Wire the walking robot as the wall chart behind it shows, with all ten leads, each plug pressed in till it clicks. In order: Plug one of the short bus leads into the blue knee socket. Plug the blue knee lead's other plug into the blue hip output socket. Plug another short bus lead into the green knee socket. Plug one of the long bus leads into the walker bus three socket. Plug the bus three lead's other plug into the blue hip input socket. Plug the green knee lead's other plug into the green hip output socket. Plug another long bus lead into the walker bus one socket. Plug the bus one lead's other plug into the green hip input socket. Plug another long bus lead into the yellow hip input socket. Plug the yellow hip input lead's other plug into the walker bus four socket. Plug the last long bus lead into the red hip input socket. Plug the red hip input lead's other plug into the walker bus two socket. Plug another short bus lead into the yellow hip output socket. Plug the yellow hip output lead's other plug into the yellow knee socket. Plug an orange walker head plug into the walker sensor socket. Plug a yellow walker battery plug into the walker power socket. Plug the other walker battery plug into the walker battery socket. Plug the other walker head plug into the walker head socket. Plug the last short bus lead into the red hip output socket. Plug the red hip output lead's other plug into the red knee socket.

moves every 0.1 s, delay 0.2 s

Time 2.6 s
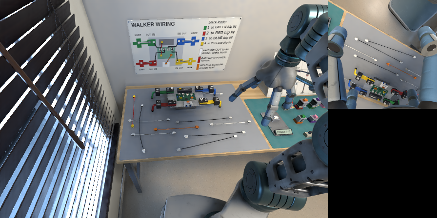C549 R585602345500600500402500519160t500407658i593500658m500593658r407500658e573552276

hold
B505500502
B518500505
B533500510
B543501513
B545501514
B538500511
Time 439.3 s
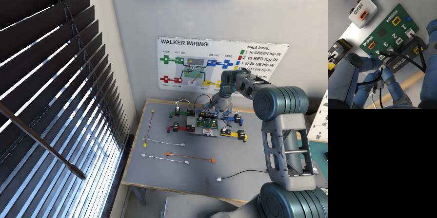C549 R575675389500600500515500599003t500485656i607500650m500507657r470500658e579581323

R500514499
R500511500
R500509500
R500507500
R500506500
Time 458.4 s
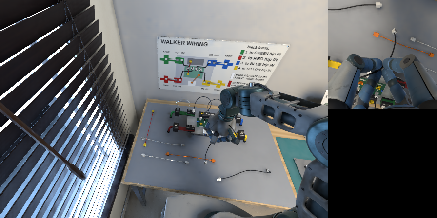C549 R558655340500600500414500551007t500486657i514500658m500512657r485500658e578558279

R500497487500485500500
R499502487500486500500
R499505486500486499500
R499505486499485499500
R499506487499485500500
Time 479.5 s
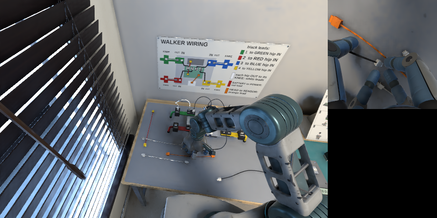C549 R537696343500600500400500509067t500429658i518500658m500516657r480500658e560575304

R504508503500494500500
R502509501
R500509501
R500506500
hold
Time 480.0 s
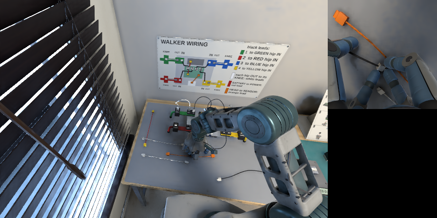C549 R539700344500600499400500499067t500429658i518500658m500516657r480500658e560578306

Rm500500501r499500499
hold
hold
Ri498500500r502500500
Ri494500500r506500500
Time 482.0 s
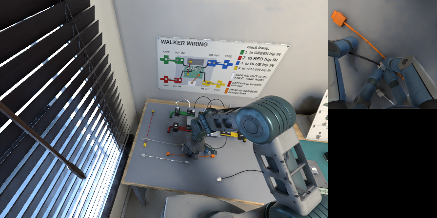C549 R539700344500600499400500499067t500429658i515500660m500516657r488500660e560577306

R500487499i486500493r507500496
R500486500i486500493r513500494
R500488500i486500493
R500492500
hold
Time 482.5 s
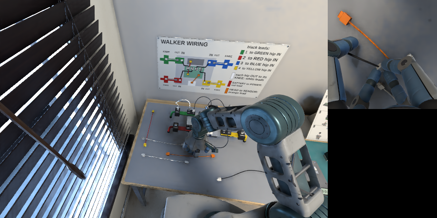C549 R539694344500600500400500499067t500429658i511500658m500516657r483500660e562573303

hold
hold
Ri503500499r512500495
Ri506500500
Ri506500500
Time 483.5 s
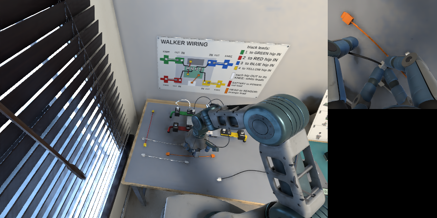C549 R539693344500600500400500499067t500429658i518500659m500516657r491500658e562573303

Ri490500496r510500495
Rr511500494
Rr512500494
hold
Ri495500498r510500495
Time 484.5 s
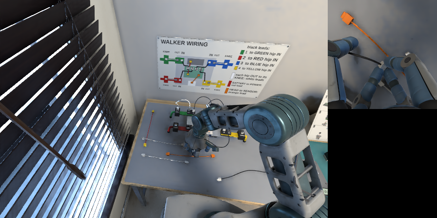C549 R539693344500600500400500499067t500429658i518500659m500516658r490500658e562573303

hold
hold
hold
hold
R504501492500496500500
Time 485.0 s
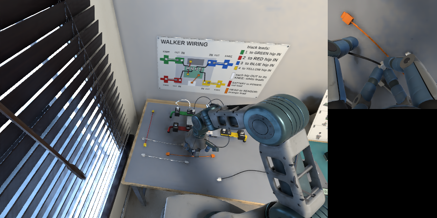C549 R539693344500600500400500499067t500429658i517500659m500516658r489500659e562573303

R507502483500493499500
R509502478500492499500
R509503478500492500500
R509507483500492500500
R508510487500493500500
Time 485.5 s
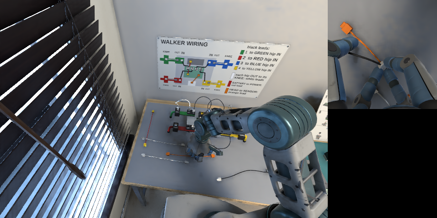C549 R543694335500600500401500487067t500429658i517500659m500516658r489500659e563571298

R505513491500494500500
R504513493500495500500
R503508496
R501503499500499500500
hold
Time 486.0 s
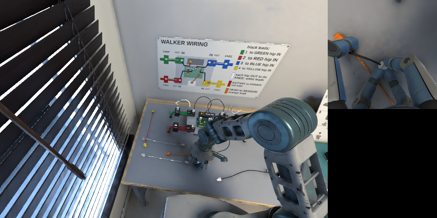C549 R545700331500600500402500478067t500429658i517500659m500516658r489500659e563572299

hold
Ri496500498r496500500
Ri494500496r494500500
Ri493500496r494500500
Ri493500496r495500500
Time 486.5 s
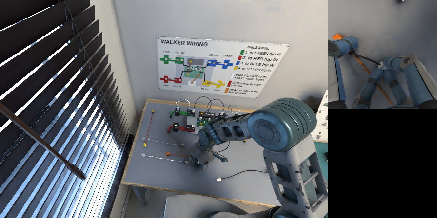C549 R545700331500600500402500478067t500429658i514500658m500516658r484500660e562572299

Ri494500497r501500498
Ri496500498r508500496
hold
hold
Ri504500503
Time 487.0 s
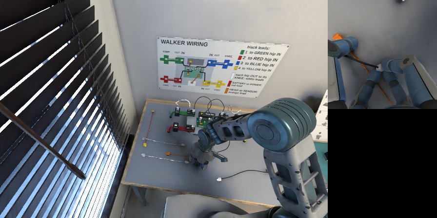C549 R545700331500600500402500478067t500429658i512500656m500516658r483500659e562572299

Ri505500503m500500499
Ri505500503
hold
Ri498500499
Ri497500497
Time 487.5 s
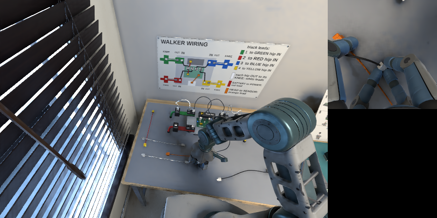C549 R545700331500600500402500478067t500429658i518500660m500516657r488500657e562572299

Ri498500498
Ri499500498
Ri498500497
Ri497500497
Ri495500497
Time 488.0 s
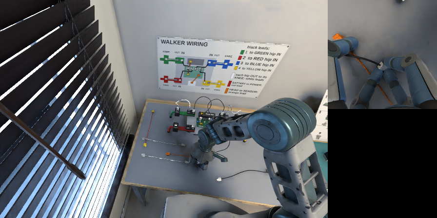C549 R545700331500600500402500478067t500429658i518500658m500516657r488500657e562572299

Ri494500498
hold
hold
hold
Ri494500500r506500500
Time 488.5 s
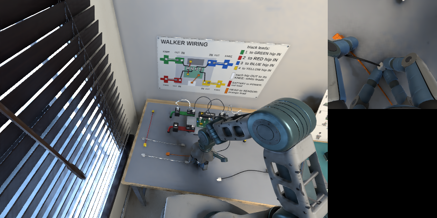C549 R545700331500600500402500478067t500429658i516500657m500516657r487500657e562572299

hold
hold
Ri494500500r507500499
Rr510500497
Ri493500499r512500494
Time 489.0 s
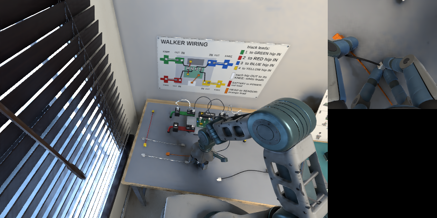C549 R545700331500600500402500478067t500429658i516500660m500516657r487500660e562572299

hold
hold
R500500500r500500499
Rr498500499
Rr497500500
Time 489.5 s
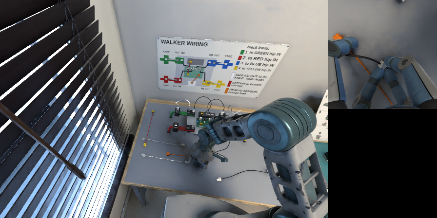C549 R545700331500600500402500478067t500429658i517500662m500516657r489500659e562572299

Rr500500498
Rr506500496
Ri502500500m500502500r502500497
Ri505500501r500500499
Ri506500500r497500500
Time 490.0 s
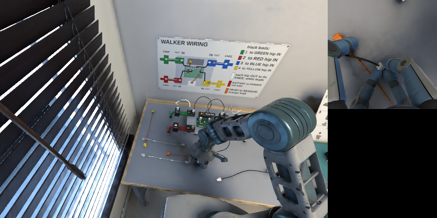C549 R545700331500600500402500478068t500429658i514500661m500516657r486500658e562572299

Ri504500500r494500503
Ri500500499r496500502
Ri499500498r498500500
Ri502500499r499500499
Ri503500499
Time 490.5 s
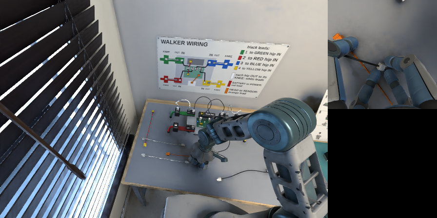C549 R545700331500600500402500478069t500429658i518500660m500518657r481500659e562572299

Ri502500499r499500499
Ri500500498
hold
hold
hold
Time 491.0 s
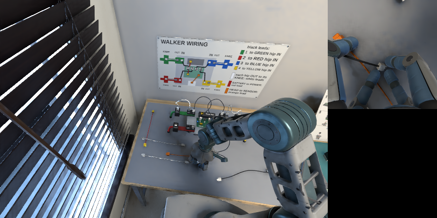C549 R545700331500600500402500478069t500429658i520500658m500518657r480500658e562572299

hold
R499496498500502500500
R498492496500504500500e502497490
R498490496500505501500
R499491496500505501500
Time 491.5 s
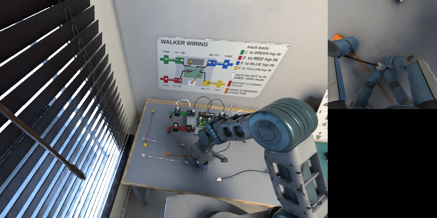C549 R545698330500600500402500481069t500429658i520500658m500518657r480500658e563572297

hold
hold
R500499500
hold
Rt500513500i504500500m500506500r495500500
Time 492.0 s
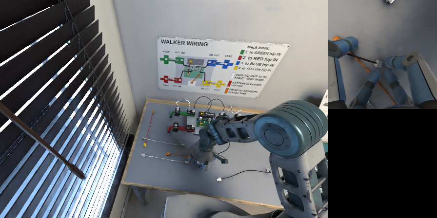C549 R544695329500600500401500485069t500429658i520500658m500518657r480500658e564570294

Rt500521500
Rm500507500r496500500
Ri502500500m500507501
hold
Rm500503500
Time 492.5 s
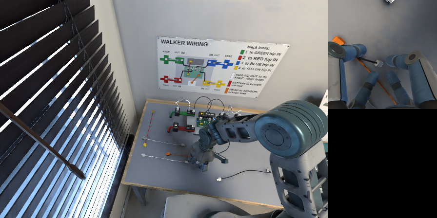C549 R544695329500600500401500485056t500450658i524500658m500525657r476500658e564570294

hold
hold
hold
hold
R500492500500496499500
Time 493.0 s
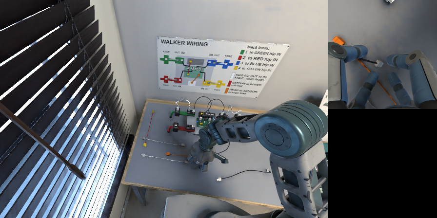C549 R544695329500600500401500485059t500450658i524500658m500528657r476500658e564570294

R499483500500490499500
R499474500499483500500
R500467500499479500500
R501463500500477500500
R500462500500476500500
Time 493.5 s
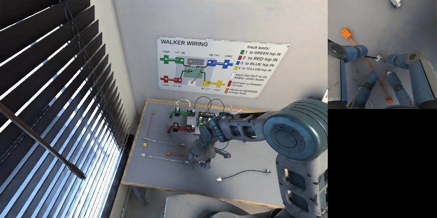C549 R544683329500600500409500460059t500450658i524500658m500528657r476500658e567564289

R500463500499475500500
R501470500499477499500
R503494499500485499500
R503518499500493500500
R502531500
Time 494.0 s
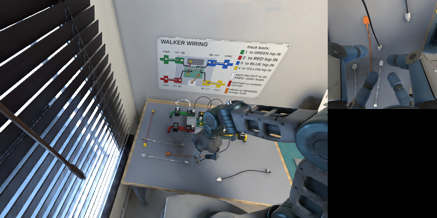C549 R545672329501600500429500429059t500450658i524500658m500528657r476500658e572558282

R501534500e489515518
R501534499e489516517
R501532499e490515517
R500529500e491514515
R500525500
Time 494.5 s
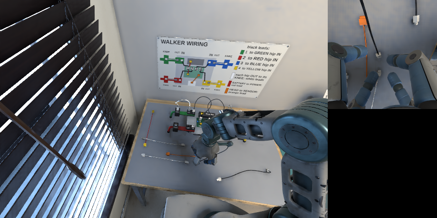C549 R545689329500600499430500429059t500450658i524500658m500528657r476500658e566565291

R500514500
R500505500
hold
hold
R500504503500505500500
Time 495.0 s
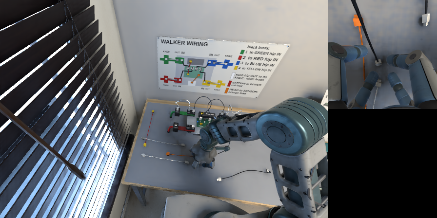C549 R545695329500600500430500429059t500450658i524500658m500528657r476500658e564569295

R500509506500510500500
R500510505500511500500
R500509503500510500500
R499508501500508500500
R500508500500507500500
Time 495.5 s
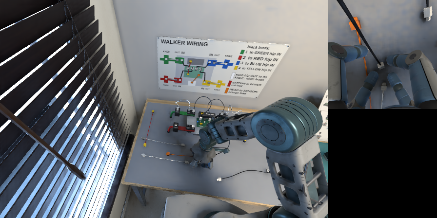C549 R545698331500600500420500440059t500450658i524500658m500528657r476500658e563571298

R500504500500505500500
R500501500
R500500500
hold
Ri494500501r506500501
hold
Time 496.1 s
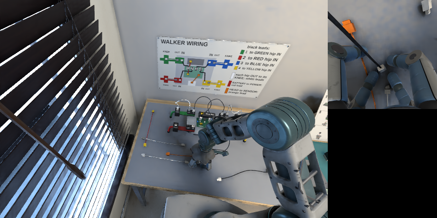C549 R545700331500600499416500446059t500450658i524500658m500528657r476500658e562573300

Ri494500500r506500500
Ri494500500r506500500
Ri494500500r506500500
Ri494500500r506500500
Ri493500499r507500499
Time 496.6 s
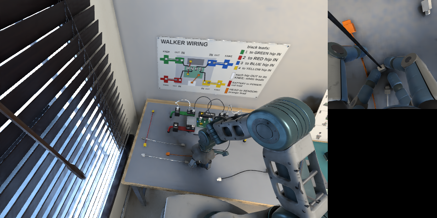C549 R545700331500600499416500446059t500450658i516500659m500528657r484500659e562573300

Ri492500498r507500499
Ri491500497r508500498
Ri489500495r510500496
Ri486500493r513500494
Rr514500493
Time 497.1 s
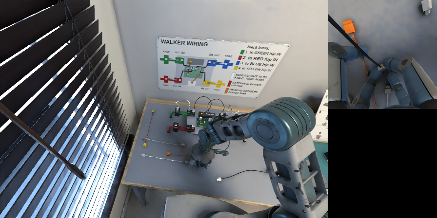C549 R545700331500600500416500446059t500450658i514500660m500528657r485500660e563572299

Ri486500493
hold
R501495499500500500500
R501489499
R500482500
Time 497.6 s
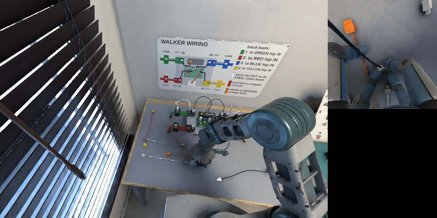C549 R545699331500600500416500446059t500450658i513500659m500528657r485500660e563572299

R499481500
R500488500
R500496500
hold
hold
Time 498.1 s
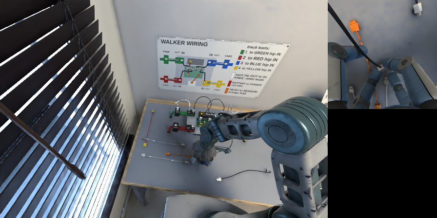C549 R545693331500600500416500446059t500450658i513500659m500528657r485500660e565568295

R500494500501507500500
R500488501501515500500
R500483500500522500500
R500481500499526500500
R500480500500527500500
R500480500500528500500e506494485
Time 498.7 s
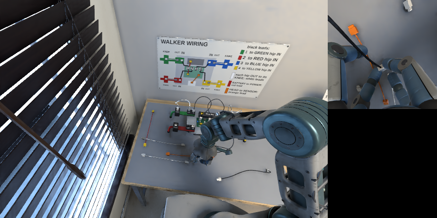C549 R545686331500600500404500473059t500450658i513500659m500528657r485500660e567565291

R500480500500528500500e506495485
R500480500500527500500e505496487
R500481502500527500500e505495489
R501482503500528501500
R504486508500529501500
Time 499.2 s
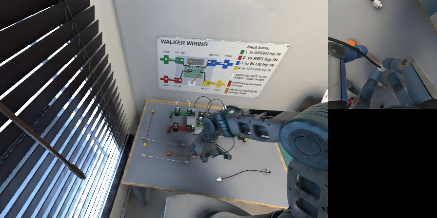C549 R545676331501600501402500519059t500450658i513500659m500528657r485500660e570562283

R507491512499529500500
R508495515499528500500
R509497517500527500500
R510498518500527500500
R510499518501528500500
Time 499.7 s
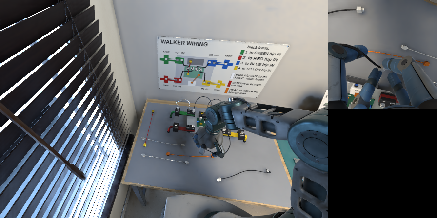C549 R549671337500600500428500570059t500450658i513500659m500528657r485500660e572562285

R510499518501528500500
R510498518500527500500
R510498518500527500500
R510498519500527500500e503507509
R510499520501527500500e502509511
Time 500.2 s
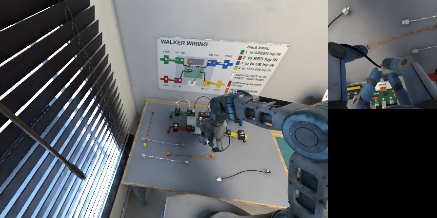C549 R554670347500600500472500596059t500450658i513500659m500528657r485500660e573564291

R510500521501525500500e502508513
R509503523501519500500e502508515
R506505524501512500500
R505507524500507500500
R504508524
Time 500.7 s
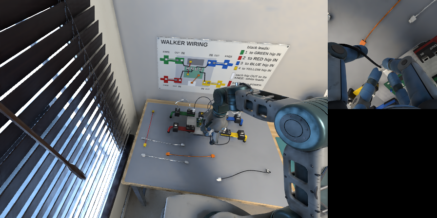C549 R559670358500600500510500600059t500450658i513500659m500528657r485500660e575568298

R504510524501501500500
R503509522
R502505514
hold
hold
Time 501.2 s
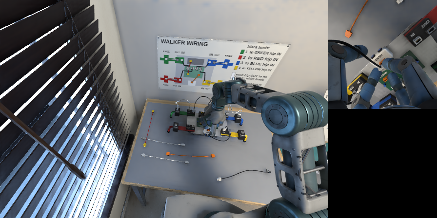C549 R561674370500600500515500599059t500450658i513500659m500528657r485500660e574574308

R500500499500500500500
hold
R500502500
R500507499
R500510498499500501500
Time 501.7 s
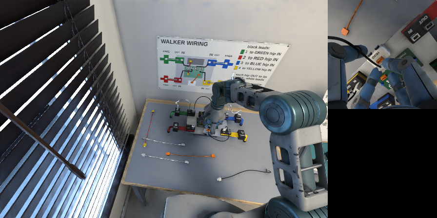C549 R561675370500600501515499599059t500450658i513500659m500528657r485500660e574574308

R500510499
R500508501
R500506501
R500506500
R500507500
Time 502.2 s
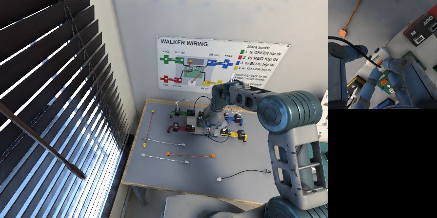C549 R561679370499600500515500599059t500450658i513500659m500528657r486500660e574575310

R500507499i495500497r506500497
R500507498i492500496r510500495
R499505498i490500495r513500493
R499499499i486500493r514500493
R500494499
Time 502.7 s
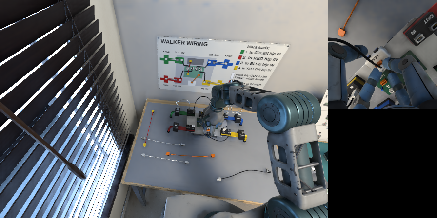C549 R561679371500600501515500599059t500450658i514500659m500528657r486500659e574576311

R500489498
R499487495500501500500
R498492489
R498497487
R499499492
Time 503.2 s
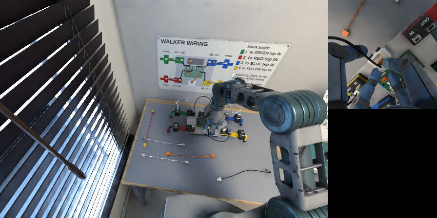C549 R561675368500600500515500599059t500450658i514500659m500528657r486500659e574573307

hold
hold
Rt500515500i493500497m500494501r508500497
Rt500509503i489500495r511500496
Rt500509503i487500494m500494501r512500495
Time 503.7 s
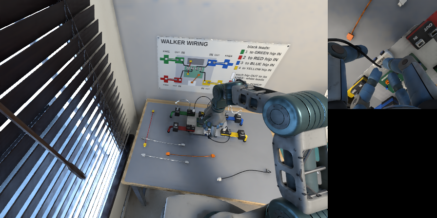C549 R561674366500600500515500599049t500458658i514500659m500526658r486500659e574572306

Rt500511501i486500493m500494500r513500493
Rt500515499m500493500r514500493
Rt500516498m500492499
Rt500513498
hold
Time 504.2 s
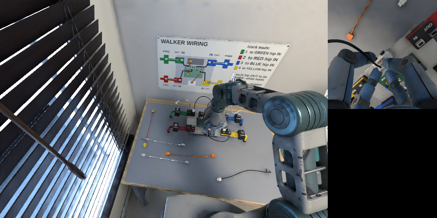C549 R561674366500600500515500599021t500476659i513500659m500516658r486500660e574572306

hold
hold
R499501495e499503495
R499504491
R500506492
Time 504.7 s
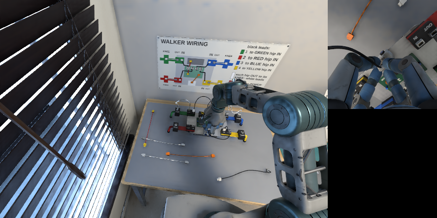C549 R560675365500600500515500599015t500482658i513500659m500516658r486500660e575572305

R500508498
R500506503
R501502504
R501501506i494500497m500498499r507500496
R500501506i491500495m500496498r511500494
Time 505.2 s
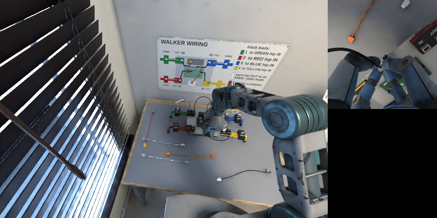C549 R560678364500600500515500599014t500482658i513500659m500515658r486500660e574574305

R500501505i487500493m500495498r513500493
R501501505i486500493r514500493
R501502504m500499500
R501502504m500501501
hold
